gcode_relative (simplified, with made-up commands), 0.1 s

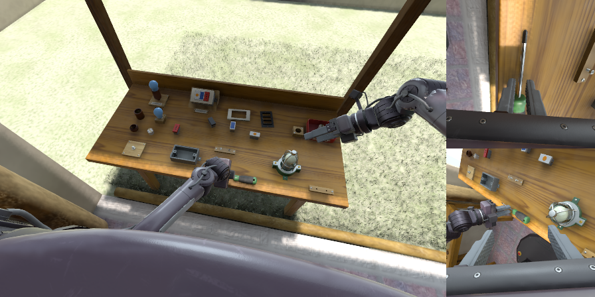R 575 -206 280, 1 67 -74, 45 -67 -60, 80. L 496 72 26, 34 -11 -93, 94 3 34, 15. Base. Head 11 57. Camera 126 12 840, 52 11 -84, 20 -98 0

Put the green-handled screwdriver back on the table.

T2 G91 G1 X-6.6 Y2.7 Z17.7 A0.1 B-0.5 C0.0 S54.9
